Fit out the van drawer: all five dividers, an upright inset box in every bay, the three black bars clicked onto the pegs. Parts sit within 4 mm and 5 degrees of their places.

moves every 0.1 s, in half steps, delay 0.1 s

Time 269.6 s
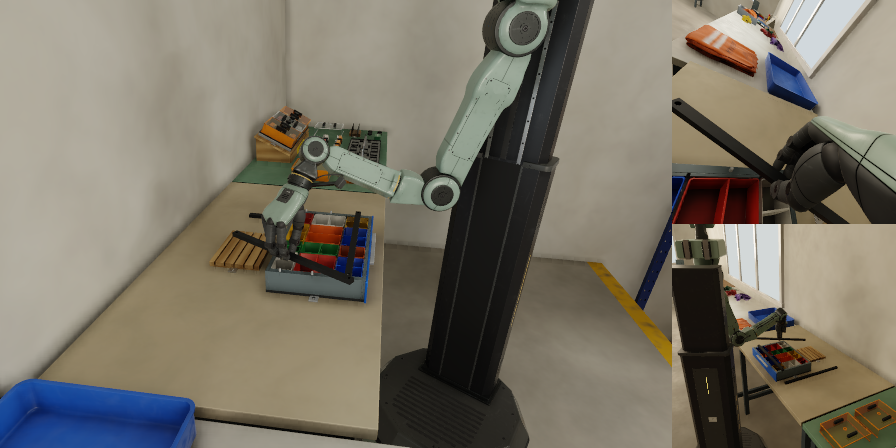C526 R478635491500600499437499423013t519538649i531569650m508570650r487552568e575599517

R535500568502550499500
R537502567502550499500
R535502568502552499500
R535500568502552499500
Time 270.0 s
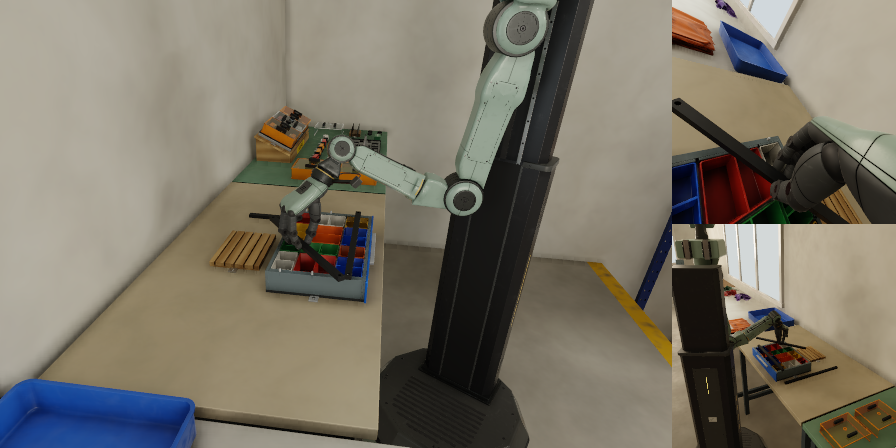C526 R486635506499600499412499453013t519538649i531569650m508570650r487552568e591603518

R535500568502550499500
R535500568502550499500
R534500566502548499500
R528500554502540499500t502515496
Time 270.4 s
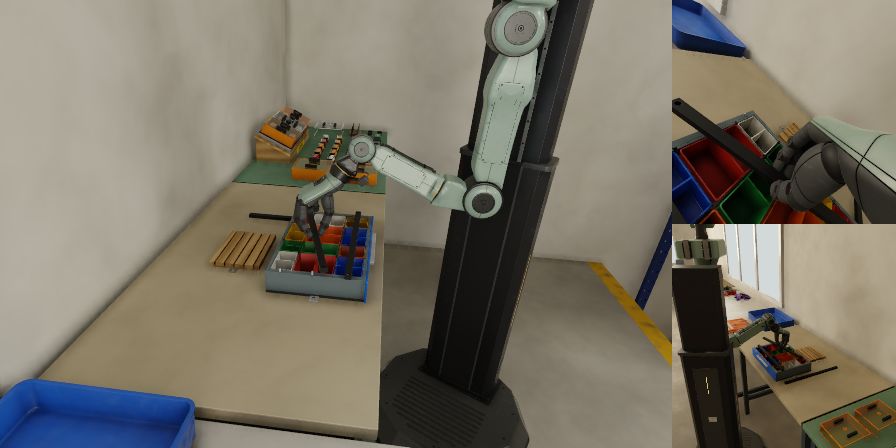C526 R494634521499600499401499490013t519538649i531569650m508570650r487552568e604603517

R519500540502530499500
R511502524502518499500
R505500513502510499500
R502500506
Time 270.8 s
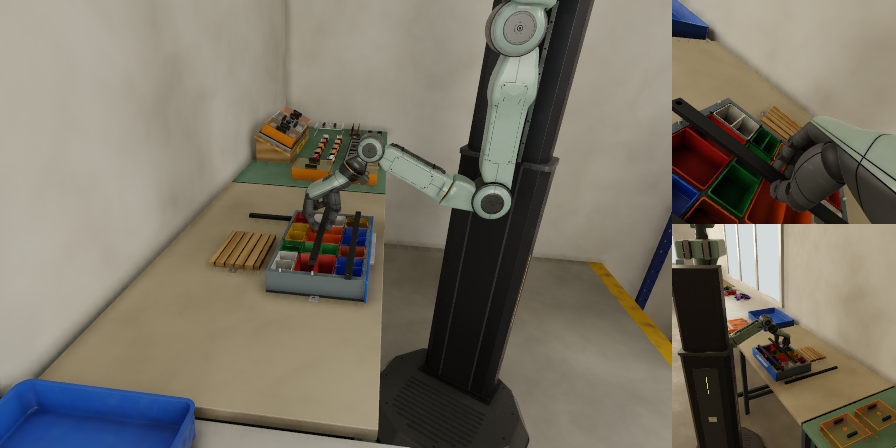C526 R498635529499600499400499510013t520537649i531570650m508570650r487552568e609603516

hold
hold
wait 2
R508514499503500501500
R513528500505500502500
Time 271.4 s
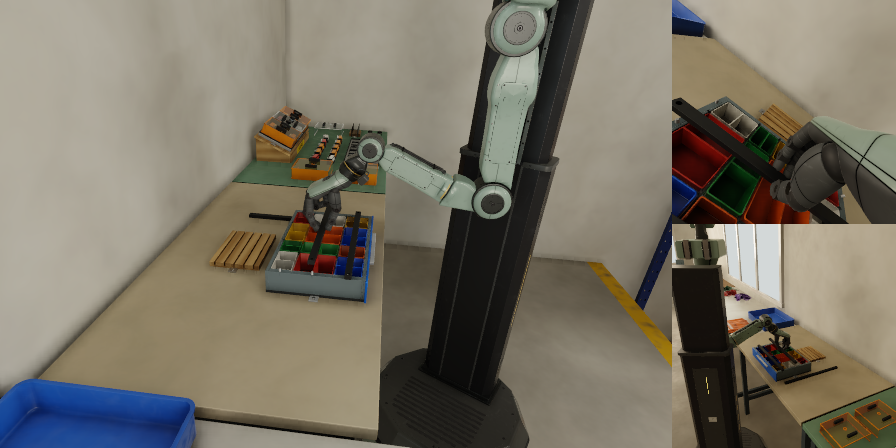C526 R498635529499600500401499511013t520537649i531570650m508570650r487552568e609603516

R510526499
R502516499
R498510501
R494504500
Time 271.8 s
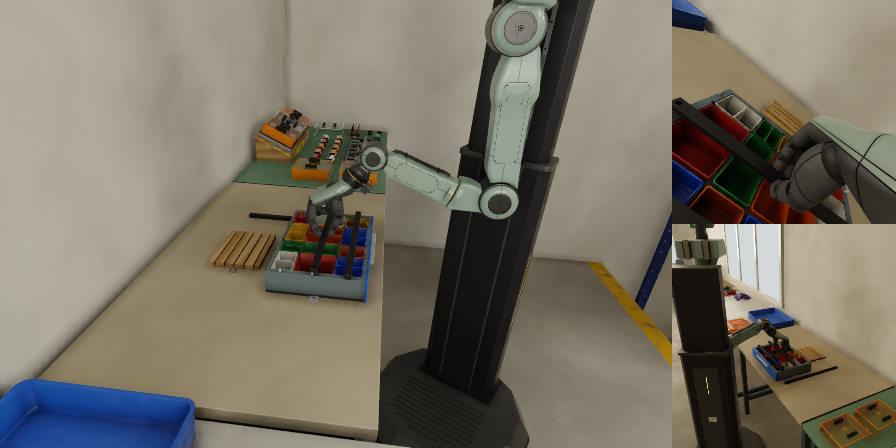C526 R500640529498600502401498511013t520537649i531570650m508570650r487552568e613603515

R494504500
R494504500
R494502500
R496500499
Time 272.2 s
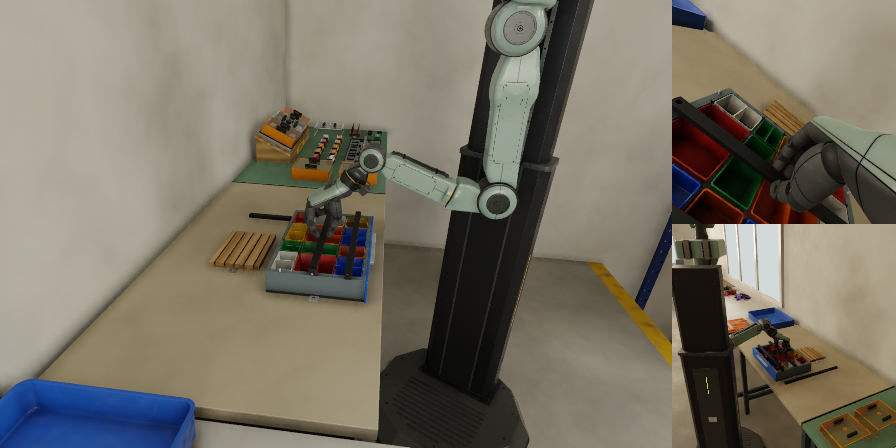C526 R498641530498600502401498511013t520537649i531570650m508569650r487552568e612603516

R500502500
R504504501
R506504500
R504506499
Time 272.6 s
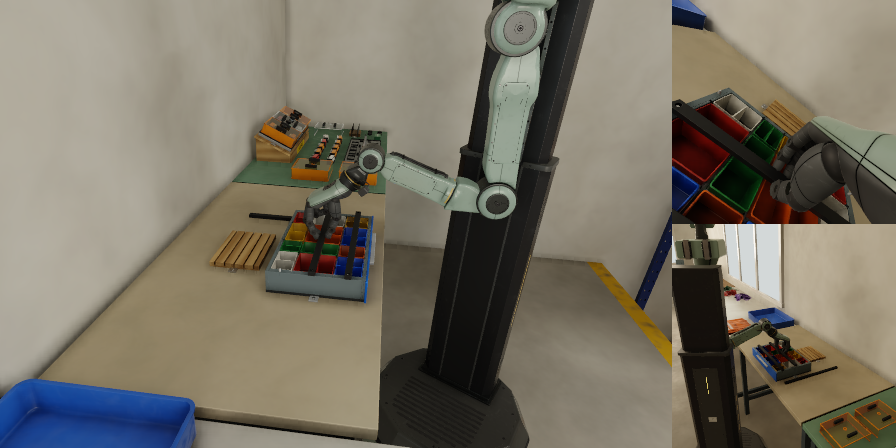C526 R498641530498600502401498511013t520537649i531570650m508569650r487552568e612603516

hold
Ri498492497
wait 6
Rt501508498i499496499m500496499
Rt501500500i500499500m500499500
Rt500499500i500501500m500501500
hold
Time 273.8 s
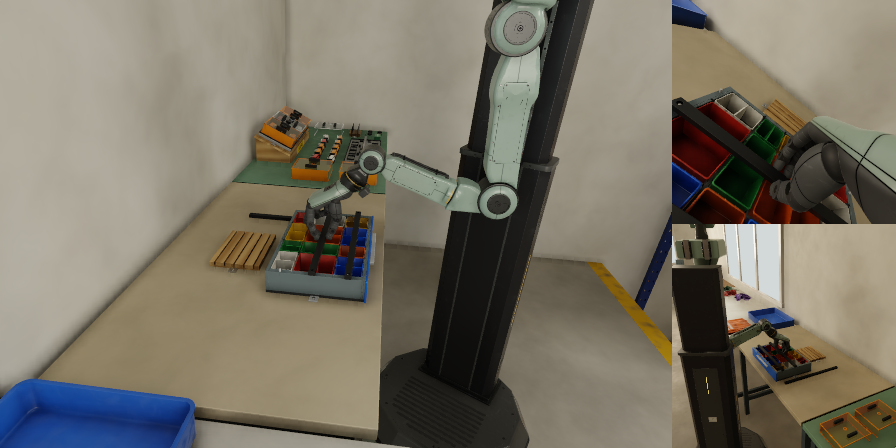C526 R499642529498600502401498511016t520536649i531571650m508571650r487552568e613603516

Rt500499500i500501500m500501500
Ri500501500m500501500
Rt500495500i500505500m500505500r500500501
Rt500496499i500506499m500507499r500498505
Rt500499500i500505500r500499506
Rt500502500m500502500r500499506
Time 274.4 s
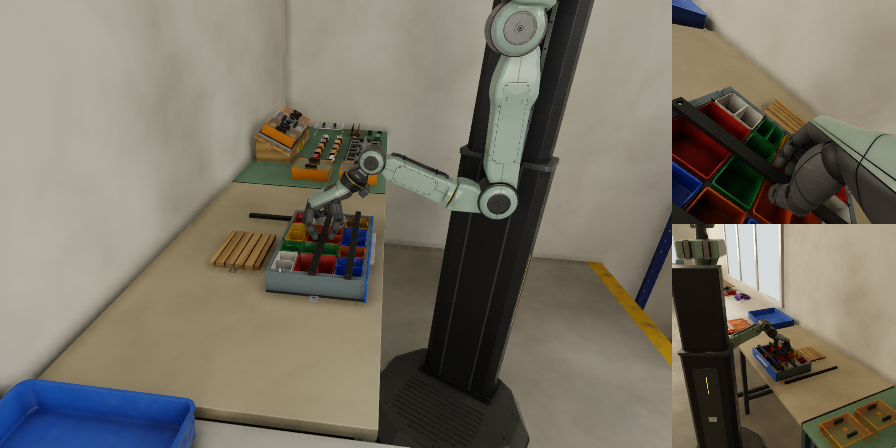C526 R499642529498600502401498511026t520532649i530576650m508577650r487551571e613603516

R500494500r500499506
R500486500r500498505
R506480498497500499500r500498504
R514482497497502497500
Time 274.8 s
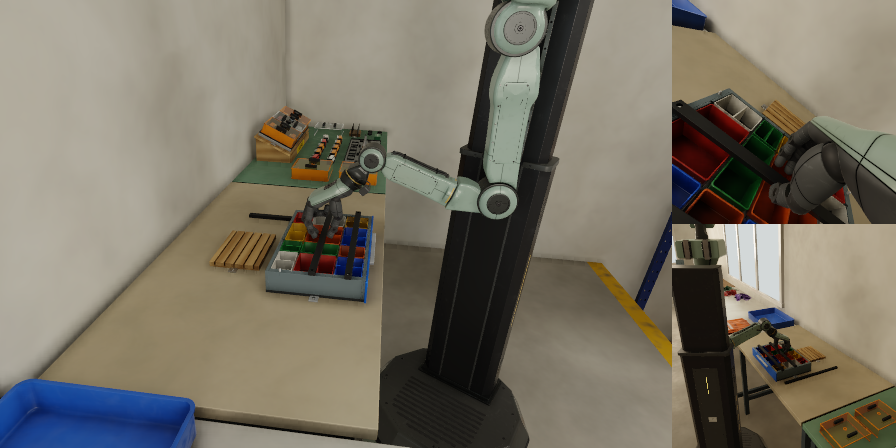C526 R499640529498600502401498511025t520534649i531578650m508578650r487549578e613603516

R521490499497502497500
R526500497
R524512496
R514526497
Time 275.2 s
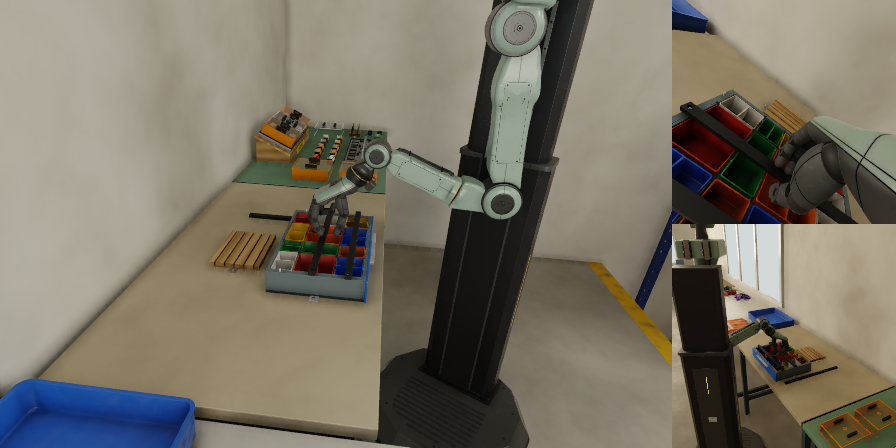C526 R504638529500600500401500512025t520534649i531578650m508578650r487548579e615603515

R504538501
R506554500
R510558499
R513556500m500504502
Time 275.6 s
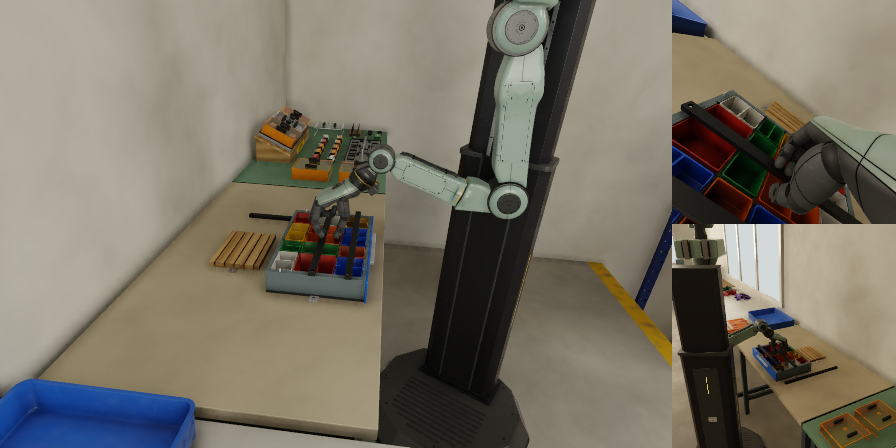C526 R503640528495600500401495512021t520534649i530575648m508574648r487548579e618602514

R513556500i501504502m500505502
Ri501505503m500506503
Ri501506503m501507503
R510536499500500489500m501508504
R506502498501500496500i501507504m501509504
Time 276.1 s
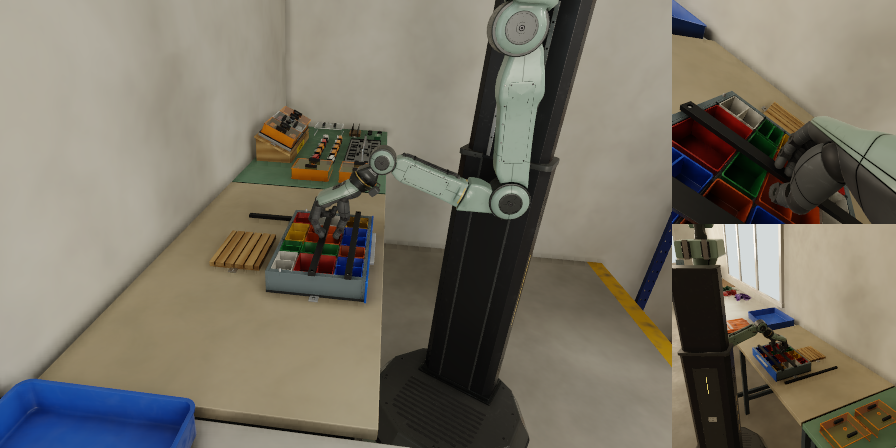C526 R503640529493600499401494512021t520534649i530574648m508574648r487548579e619602514

R489486506i501506503
R470486522500498489500
R473496525502498487500i500498499m500499500
R488516515501500491500i499497498m499496498
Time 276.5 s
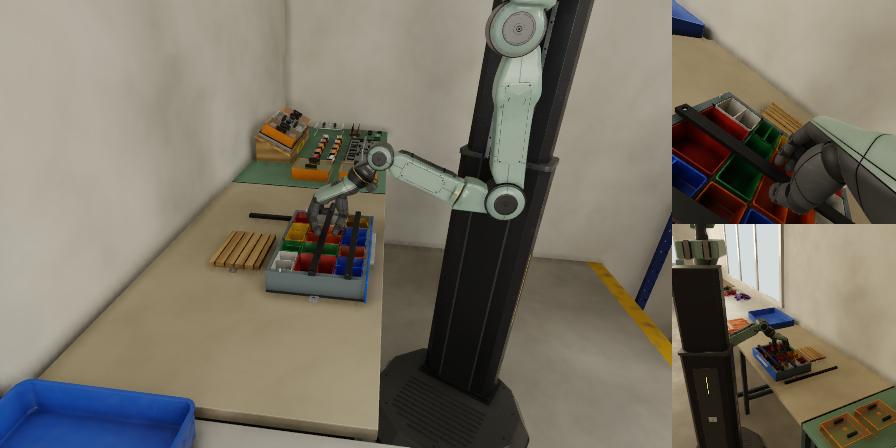C526 R501638530497600499401497512029t520534649i531581652m509582652r487548579e615603515

R499524503i499497498
R502518499m500497499
R502510499
R500506500m500499500
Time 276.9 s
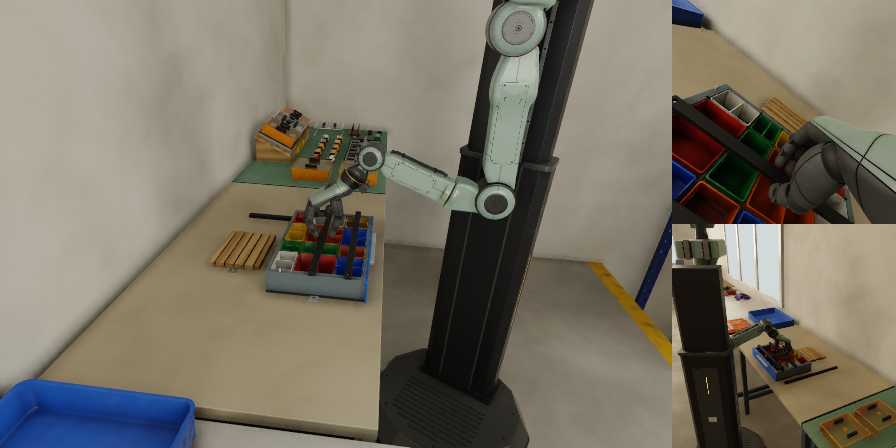C526 R500642532501600500401501511025t520534649i530578650m508579650r487548579e612603515

hold
hold
hold
Rt500505500i500498501m500496500
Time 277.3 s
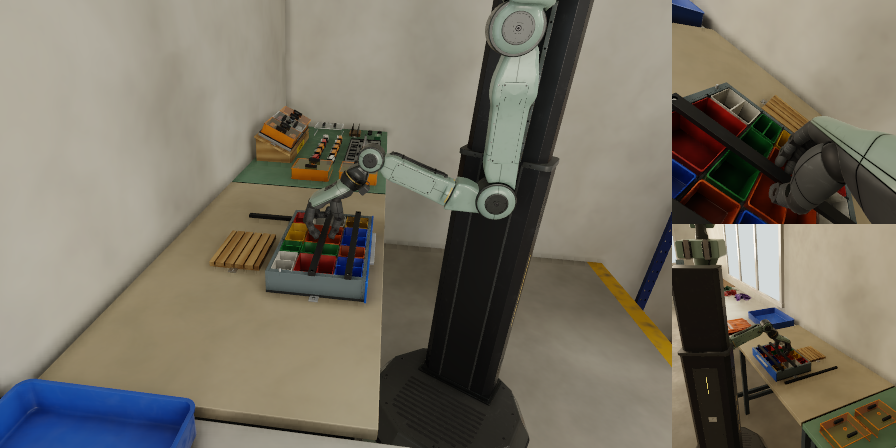C526 R500643532500600500401501512025t520534649i530578650m508578650r487548579e612603515

Rt500506500i500496501m500495500
Rt500506500i500495500m500495500
Rt499506500i500493500m500500499
Rt499503499i500498499
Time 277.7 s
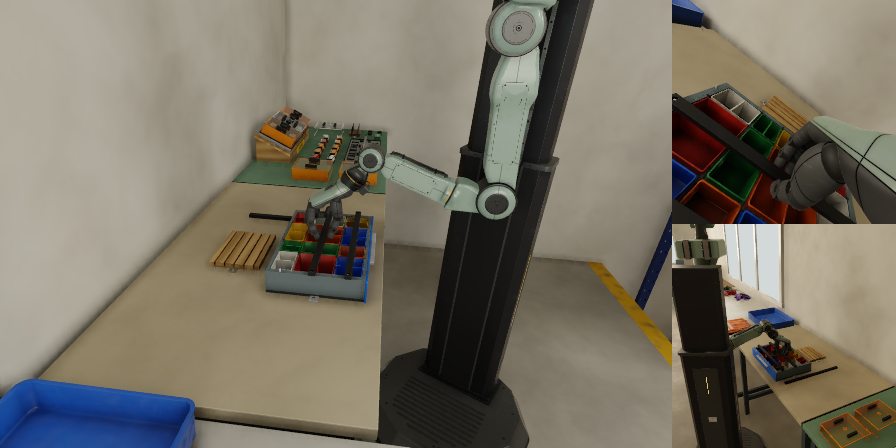C526 R500643532500600500401500512016t520539649i530575651m508575650r487548579e612603515

Rt500506498i500496499m500496499
Rt501511496i499493497m500492498r500500497
R500500500t501515495i499490497m499490497r500500496
R500498500m499492497
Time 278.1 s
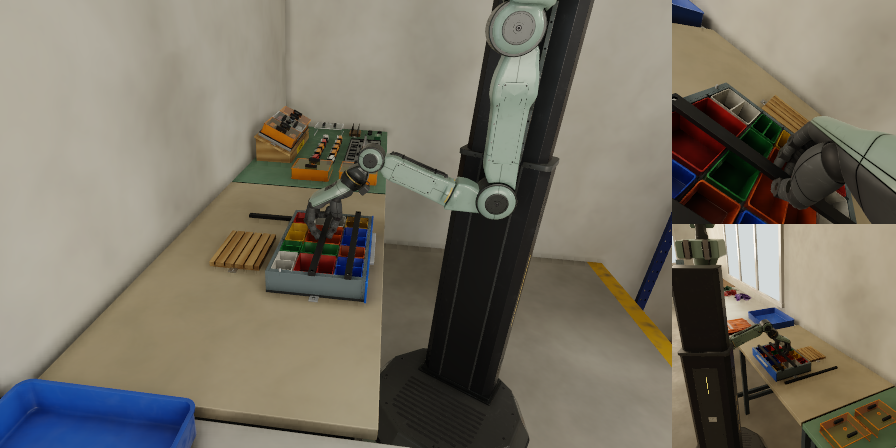C526 R500643532500600500401500512013t520541649i531574650m508574650r487548578e612603515

R500496500r500500497
R502494499i498492497r500500497
Rr500500497
Rr500501497
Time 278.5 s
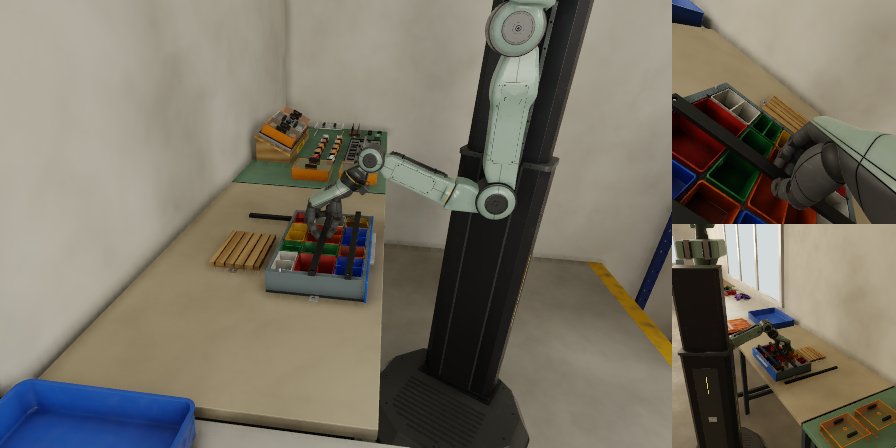C526 R500643532501600500401501512013t520541649i531573650m508574650r487548573e612603515

Rt502514495r500501497
hold
Rt501507498i500496499m500496499
Rt500500501i500499500m500499500r500499502
Rt500499500i500501500m500501500
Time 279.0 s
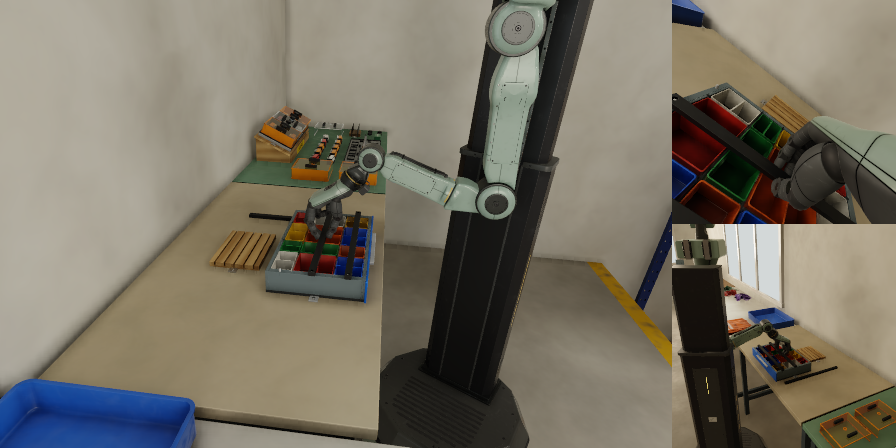C526 R500643532501600500401501511013t520541648i531574650m508574650r487549570e612603515

hold
R500498500t500499499i500501499m500501499
Ri500501500
Rt500496500i500504500m500504500
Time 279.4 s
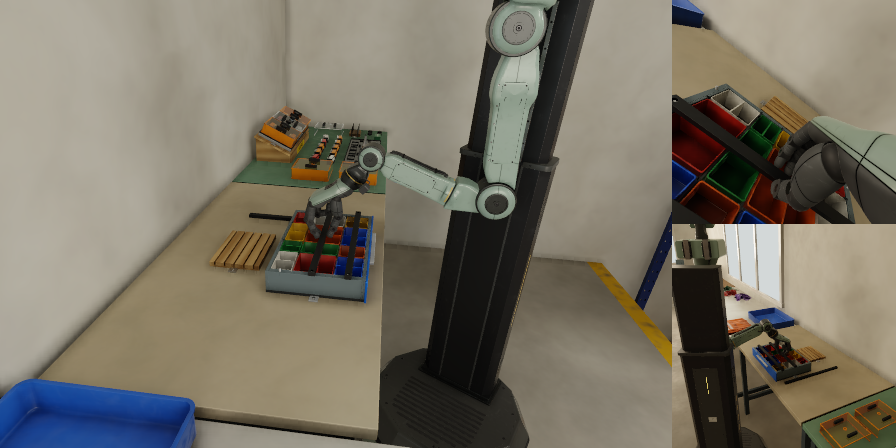C526 R500642532500600500401500512017t520539648i531576650m508576650r487548572e612603515

Rt500497500i500503500m500503500
Rt500497500i500501500m500502500r500500503
Rt500498500m500499500r500500505
R499488504500502500500m500499500r500500505
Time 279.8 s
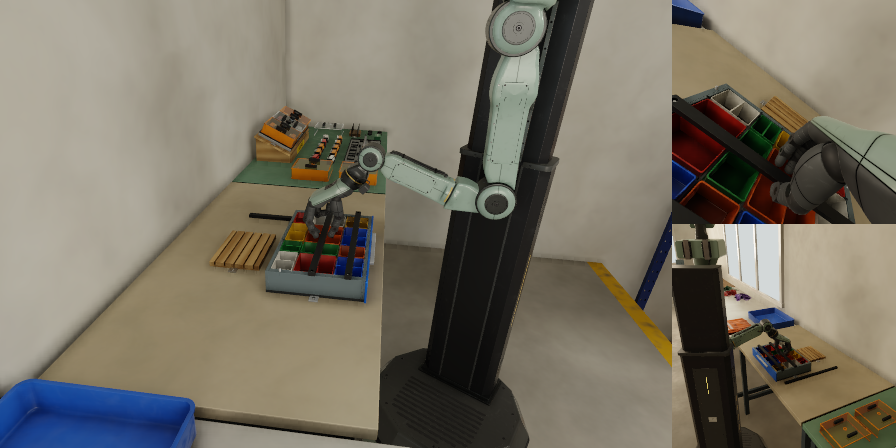C526 R500642532500600500401500512024t519536648i531578650m508579650r487548574e612603515

R497468510500508500500r500500504
R493464528500520500500
R485478552500536500500r500500502
R481494573500550500500
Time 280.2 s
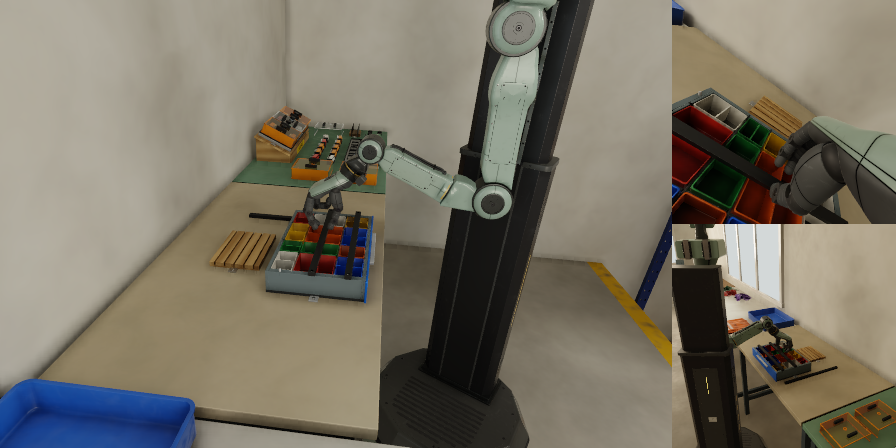C526 R499636537500600500403500523024t519535648i531578650m508578650r487548579e610603516

R479500582502558499500
R476500587502560499500
R476500587502562499500
R476500587502562499500
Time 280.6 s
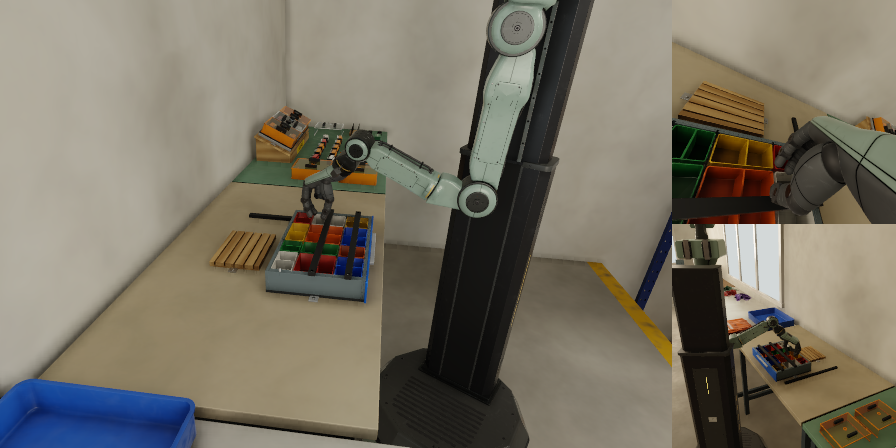C526 R494636555500600499421501562024t519535648i531578650m508578650r487548580e601603518

R476500587502562499500
R476500587502562499500
R476500587502562499500
R476502587502562499500
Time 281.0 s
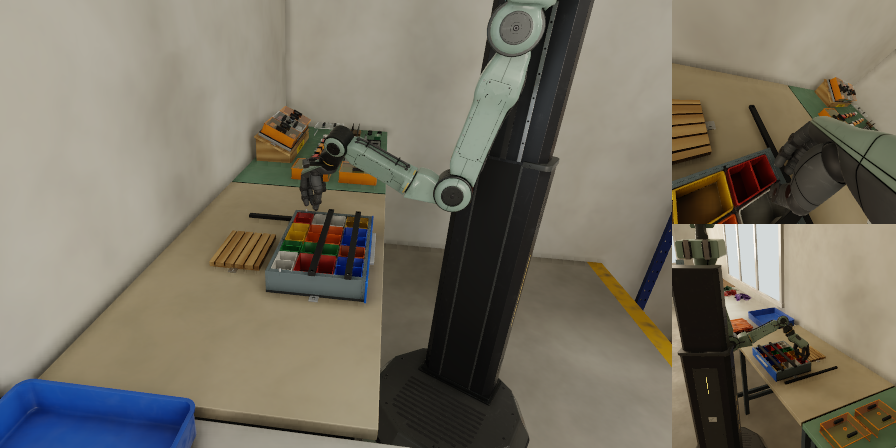C526 R489636574500600499458501591024t519535648i531578650m508578650r487548580e586602523

R478508587502560499500
R481514577502554499500
R483520559502542499500
R489518540502530499500
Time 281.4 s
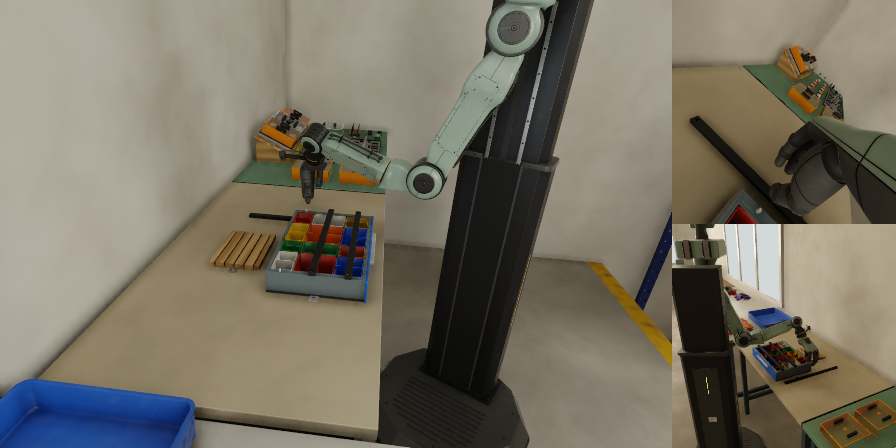C526 R484638592500600499499501600024t519535648i531578650m508578650r487548580e569597530

R495512523502518499500
R497506510
R499502503502502499500
hold
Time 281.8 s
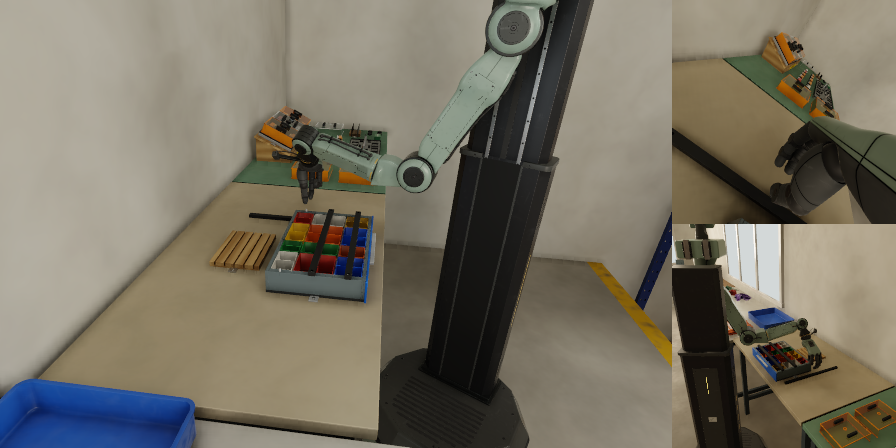C526 R483641596500600499511501599024t519535648i531578650m508578650r487548580e563594534

R500500500
hold
hold
R498520501t500498500i500502500m500502500
R496540501t500494500i500505500m500505500
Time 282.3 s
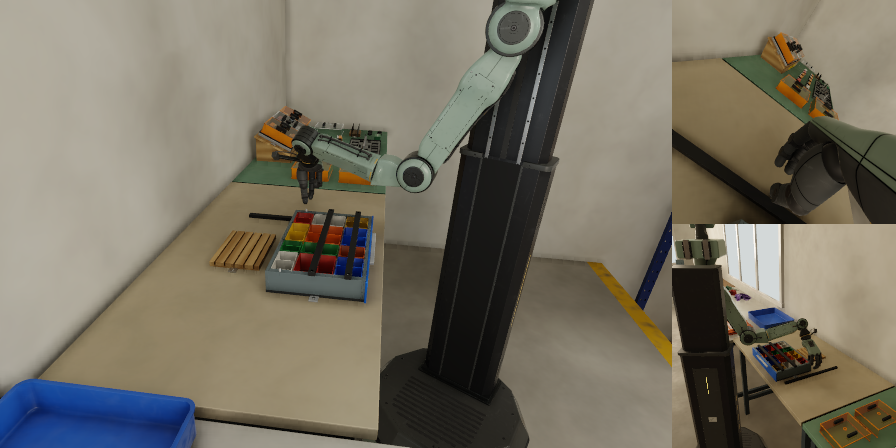C526 R483641596500600500511500599024t519535648i531578650m508578650r487548580e563594534

R498548501t500491500i500508500m500509500
R498544501t500489500i500510500m500510500
R500540500m500508500
R502534499m500504500
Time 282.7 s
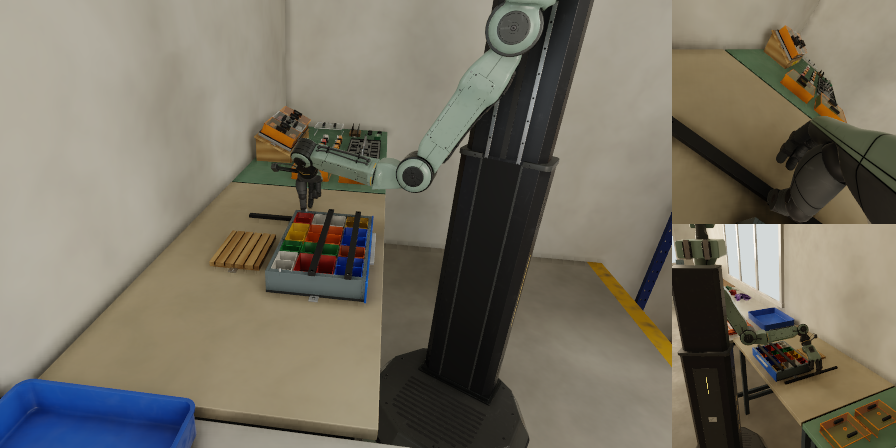C526 R482651597501600500511500599044t519525648i531588650m508588650r487548580e563593534

R502528499
R499520498
R499516498
R500512500
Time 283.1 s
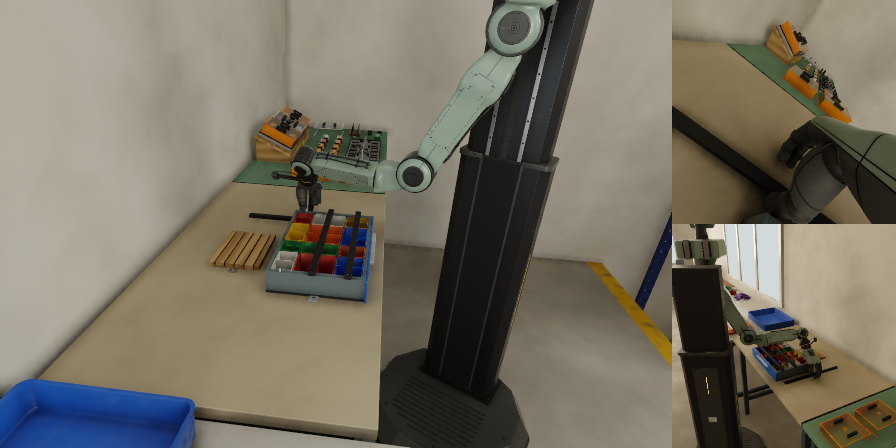C526 R482657596501600500511500599049t519522648i531590650m508590650r487548580e563593534

R500510500
R500508500
Ri500501500
R500508500498500501500
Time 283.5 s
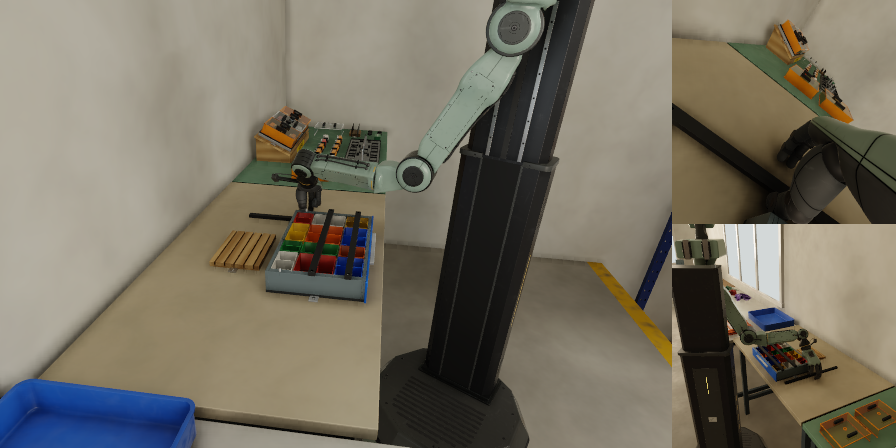C526 R482659597500600500511500599049t519522648i531590650m508590650r487548580e562593534

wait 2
Rt501502500i500499500m500499500
Rt501505500i500496500m500495500
hold
Ri500495500m500495500
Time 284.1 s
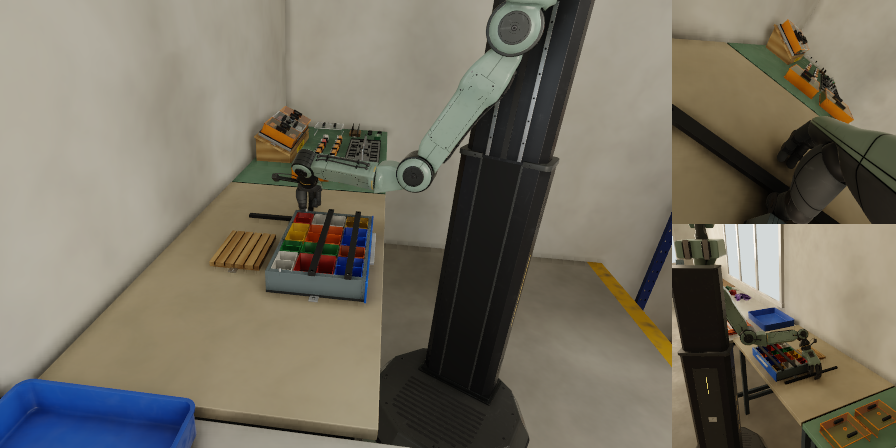C526 R482659597500600500511500599048t519522648i530589650m508589650r487548580e562593534

Rt500504500i500495500m500495500
Rt500504500i500495500m500495500
Rt500504500i500495500m500495500
Rt500505500i500494500m500495500
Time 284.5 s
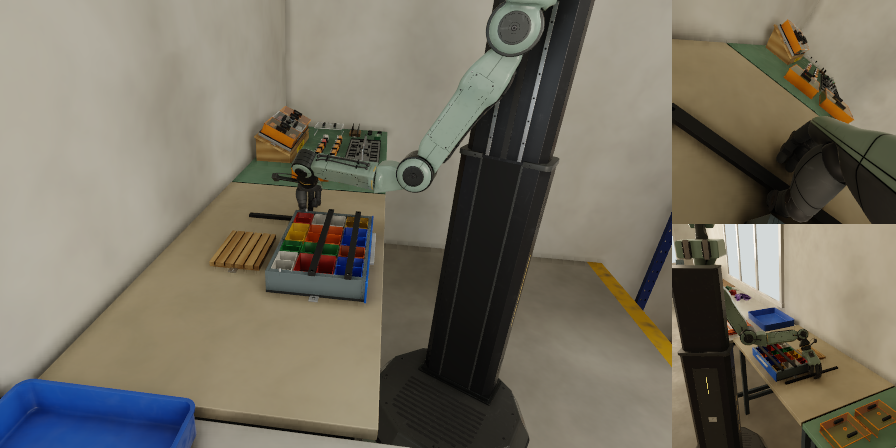C526 R482659597499600500512500599040t519525649i531586650m508582650r487548580e562593534

Rt500505500i500494500m500495500
Rt500505500i500493500m500495500
Rt500505500i500493499m500495500
Rt500505500i500492499m500495500
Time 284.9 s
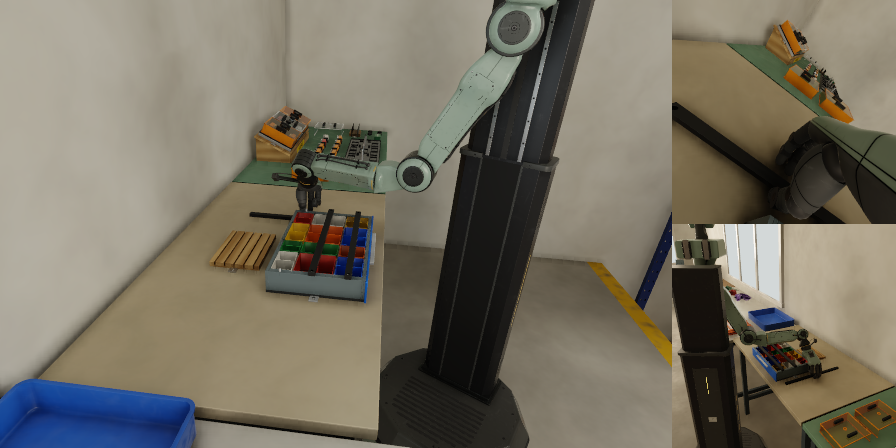C526 R482658597499600500512500599031t519529649i531583651m508575650r487548580e562593534

Rt500505500i500492499m500495500
Rt500505500i500495500m500495500
Rt500505500i500495500m500495500
Rt500506500i500495500m501500500
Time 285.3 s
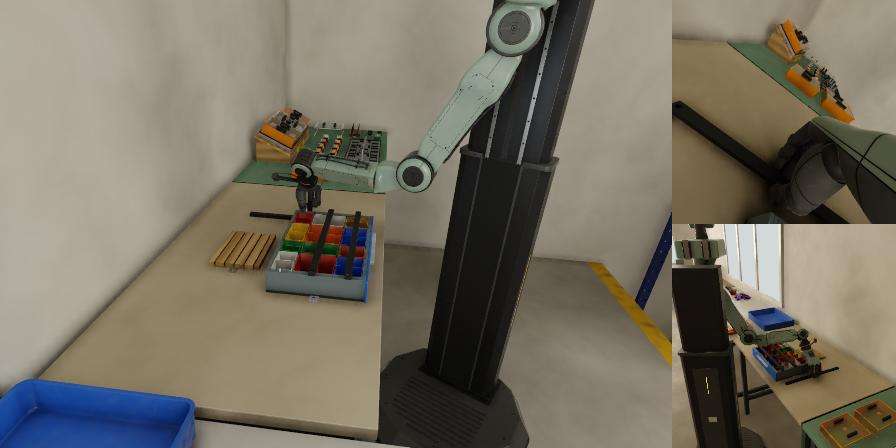C526 R482658596499600499511501599019t519534649i531573650m508569650r487548580e562593534

Rt500502500i500495500m500501500
Ri500495500
Rt501505499i500499500m500498499
Rt501511498i499498499m500496499r500500499
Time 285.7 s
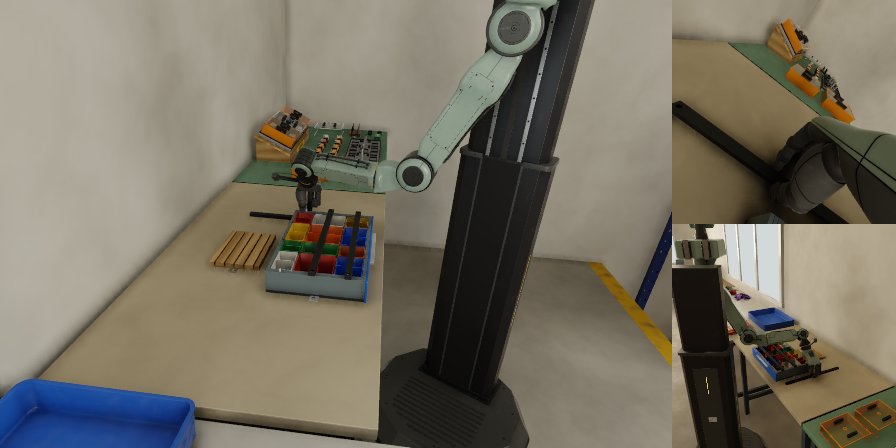C526 R482658597499600499511501599016t519534650i531568650m508570650r487548580e562593534

Rt501517496i499496498m500494498r500500496
Rt502520495i499494498m499493497
R503508501t502518495i499494498r500500496
R503502501t502518495i499493498m499493497r500500497
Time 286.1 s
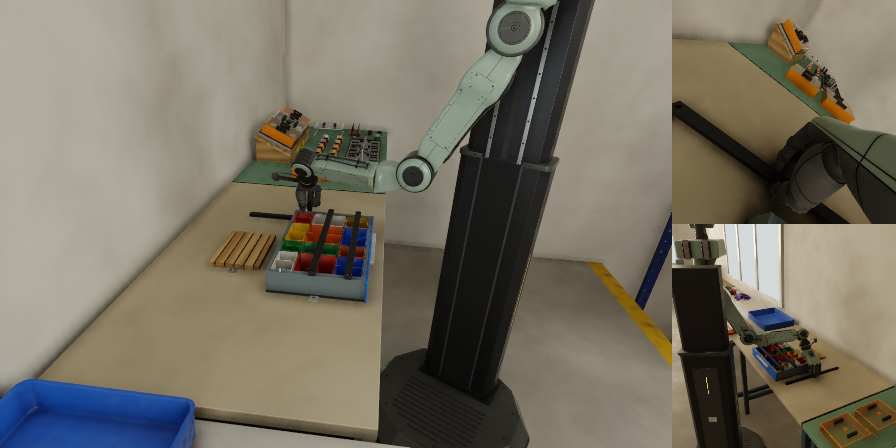C526 R482658596499600499511501599013t519536649i531568650m508568650r487548576e562593534

R503492501r500500497
R503470501r500501497
R502446499m500492496r500501497
R502426499
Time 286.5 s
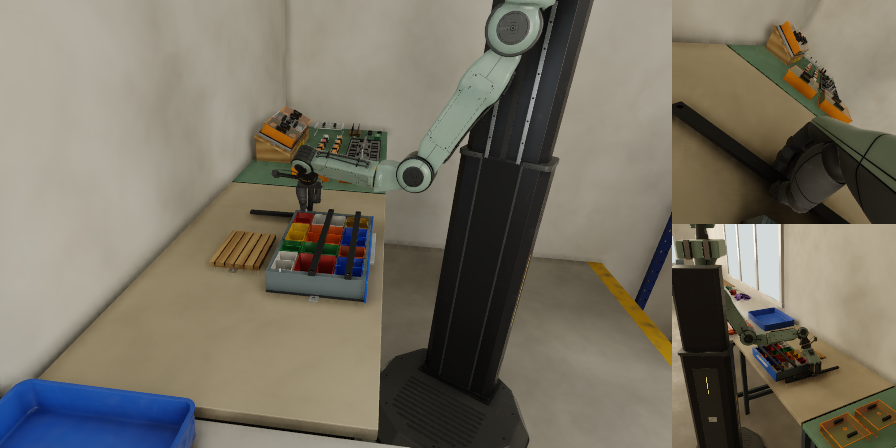C526 R482654597500600499511501599013t519537649i531569650m508568650r487549572e563594534

R500418500r500501497
R498426501
R500442500
R500468500r500501498
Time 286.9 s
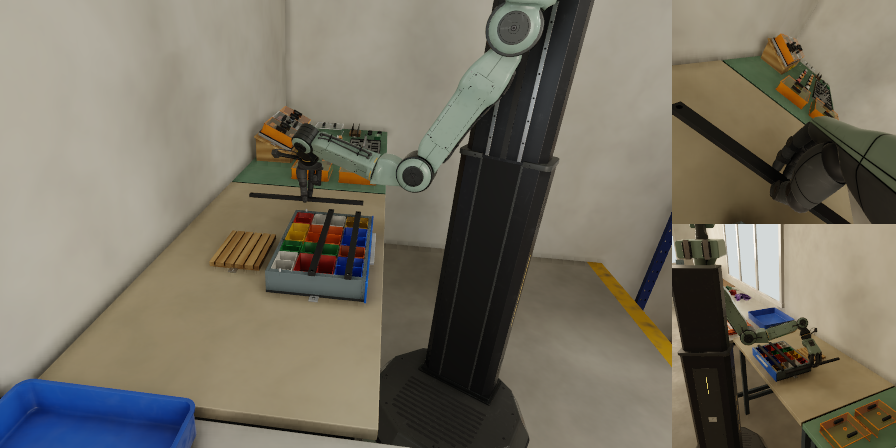C526 R482638597500600500511501599013t519536649i531569650m508568650r487550569e562593534

hold
R500498500
hold
hold
R500500500
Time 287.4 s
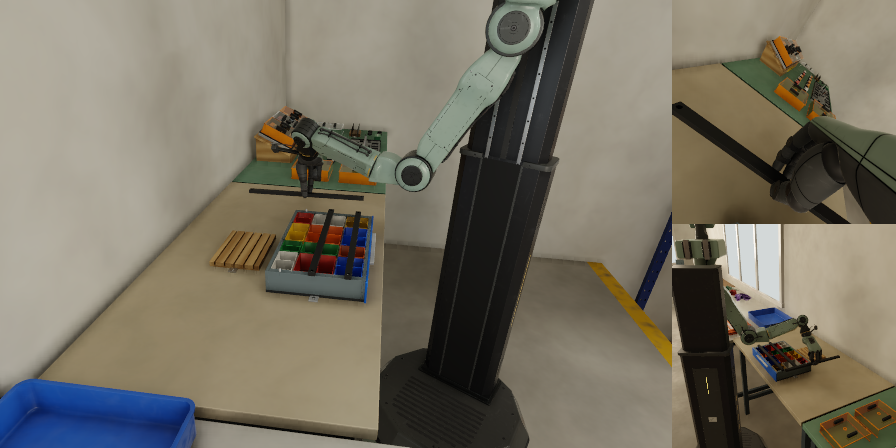C526 R482635597500600499511501599013t519536649i531569650m508568650r487551567e562593534

R499500492500494500500
R499498479500486500500
R499498462500474500500
R498500448500464500500
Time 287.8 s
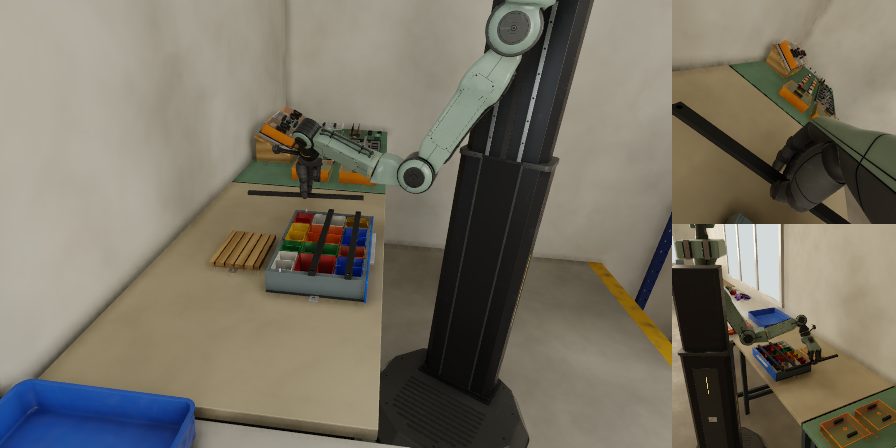C526 R482635594500600499504501600013t519536649i531569650m508568650r487551567e563594533

R497500437501456502500
R496498429501452502500
R495498427500450500500
R494498425500448500500
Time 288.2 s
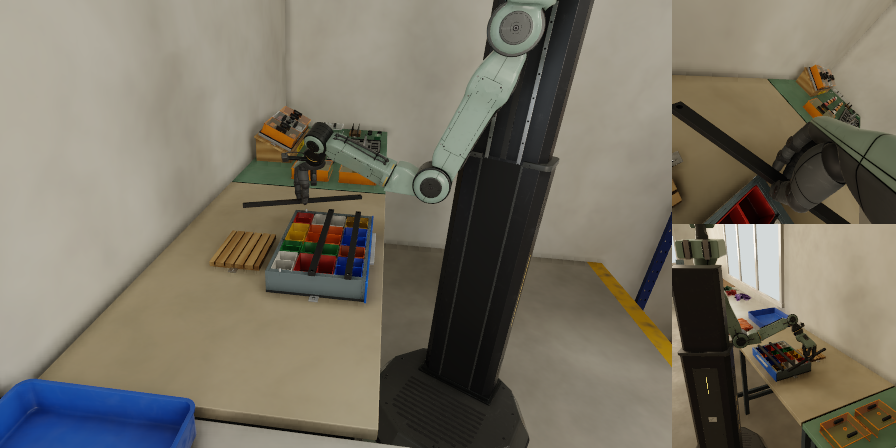C526 R481635579500600500470500595013t519536649i531569650m508568650r487551567e573598527

R495500427498448501500
R497500427498450501500
R497500427498450501500
R494498425498448501500
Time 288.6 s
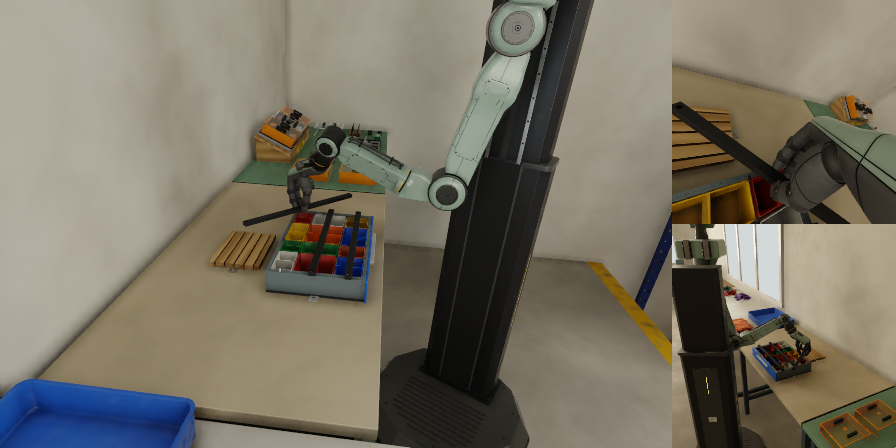C526 R480635563500600501436500577013t519536649i531569650m508568650r487551567e582601523

R493498428498448501500
R495500427498448501500
R495498427498448501500
R495498427498450501500
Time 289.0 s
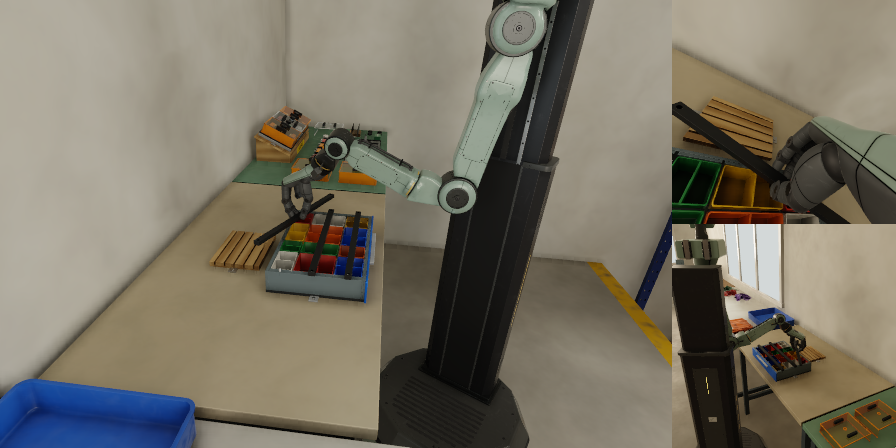C526 R479635547500600500411500545013t519536649i531569650m508568650r487551567e588602520

R495500434498456501500t501517496i498492497r500501500
R496500448498464501500
R499500467498476501500
R498500482497486499500
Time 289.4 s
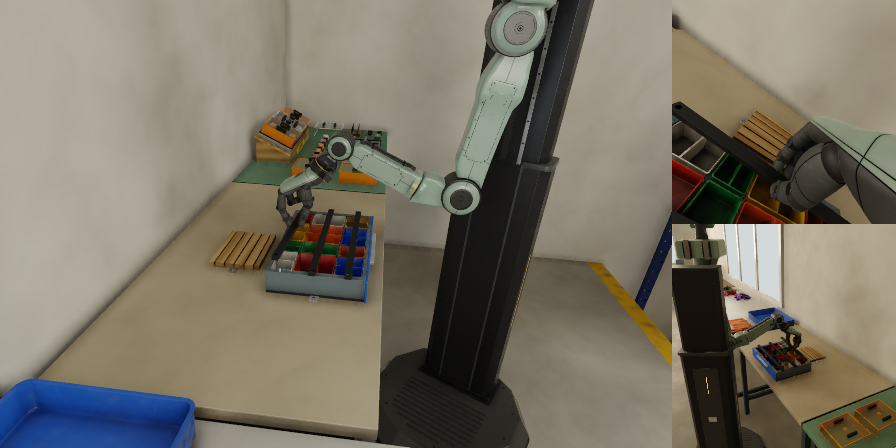C526 R478634534499600501401499516013t519536649i531568650m508568650r487552567e590603519

R499500492
R499498498500498500500
hold
hold
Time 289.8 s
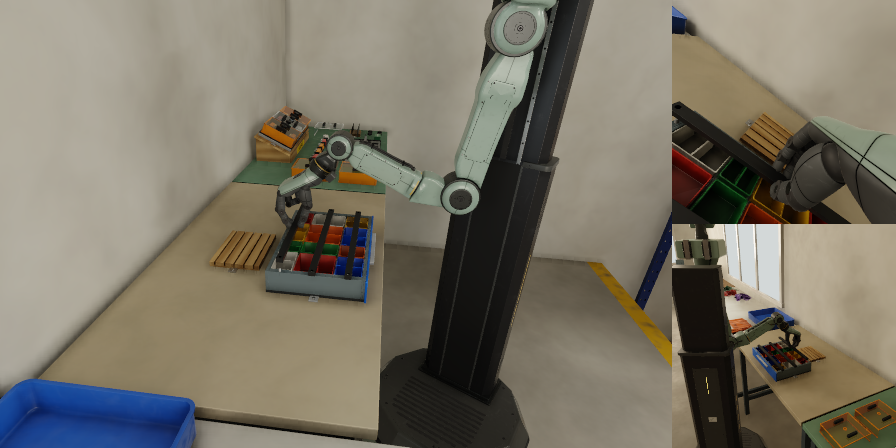C526 R478634532499600500401499511013t519536650i531568650m508568650r487552567e590603520

hold
R504516499497500499500
R506530498495498498500
R504528499
R501518502
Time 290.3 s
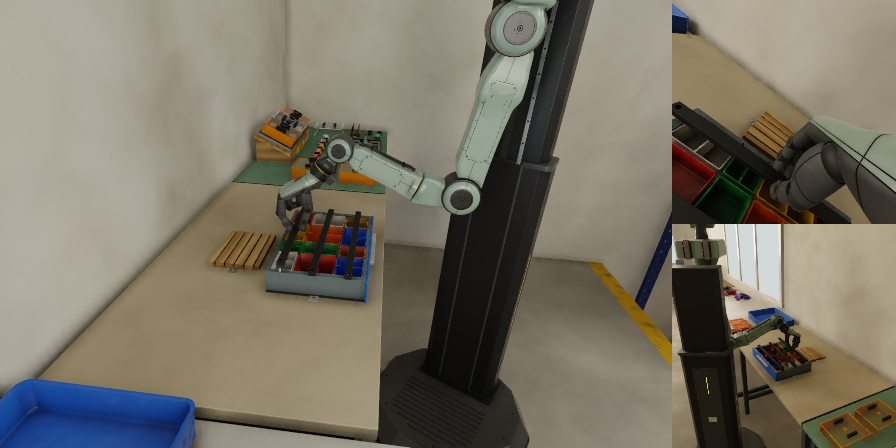C526 R478638532500600498401501511013t519536650i531568650m508568650r487552567e590603520

R498510501
R496502499
R496502499
R494502502
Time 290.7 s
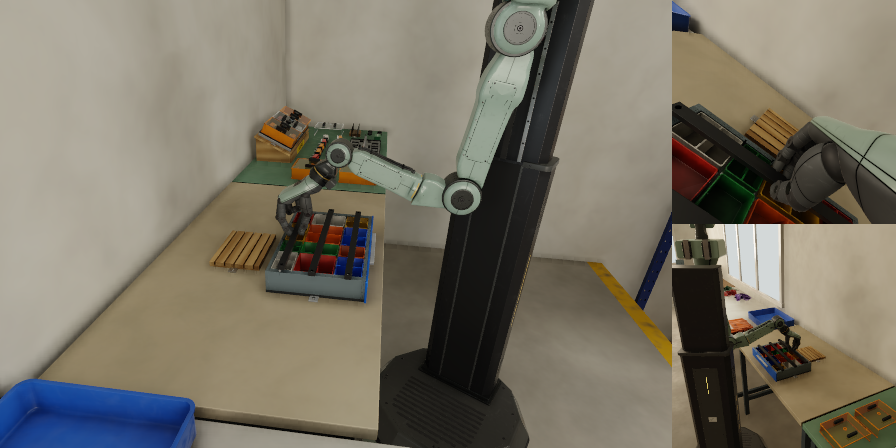C526 R478640532501600498401501511013t519536650i531568650m508568650r487552567e590603520

R494500502
R496500499
R500502500
R502504499
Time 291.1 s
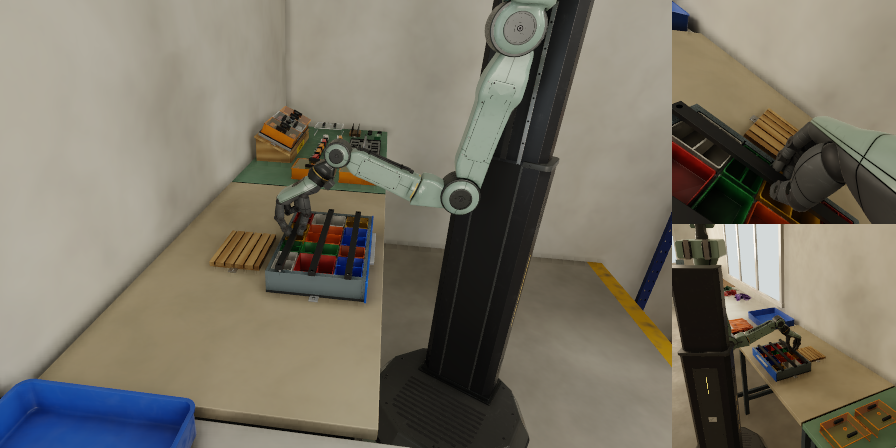C526 R477641532501600498401501511013t519536650i531568650m508568650r487552567e590603520

R502504499
R502504499
hold
hold
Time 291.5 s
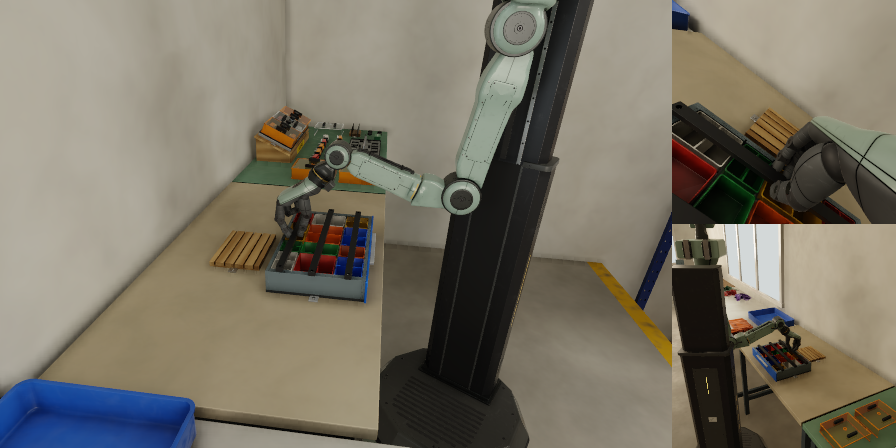C526 R477642532501600498401501511013t519536650i531568650m508568650r487552567e590603520

hold
Rt501509498i499496499m500496499
Rt499500500i500499500m500499500
Rt500499500i500501500m500501500
hold
Rt500500499i500501499m500501499
Rt500499500i500501500m500501500
Rt500496500i500506500m500505500r500500501
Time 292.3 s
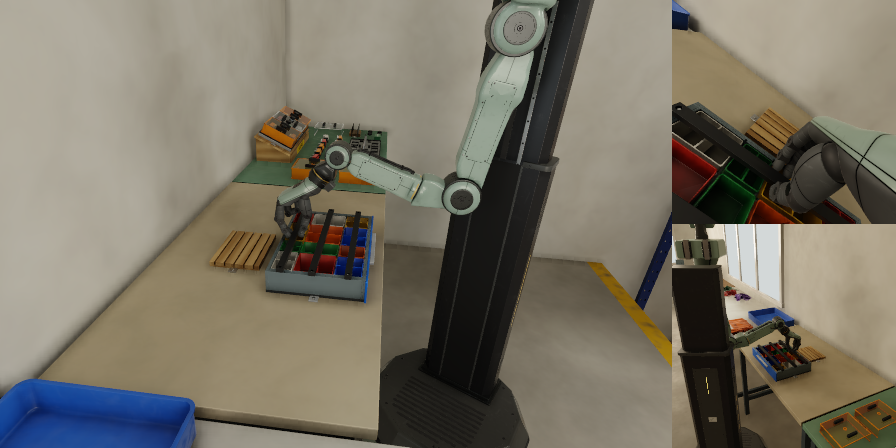C526 R477642532501600498401501511017t519534649i531570650m508570650r487552567e590603520

Rt500496499i500508500m500508500r500498505
Rt500499499i500506500r500499506
Rt500502499m500503500r500499506
Rt500503500r500499506
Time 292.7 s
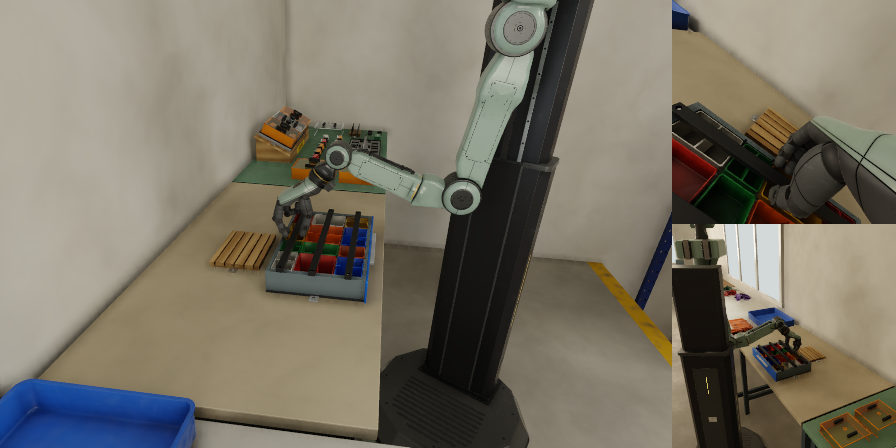C526 R477642532501600498401501511027t519531649i531577650m508578650r487550572e590603520

Rr500499505
R500496500t500502500r500498505
R500486500r500499503
R506480500
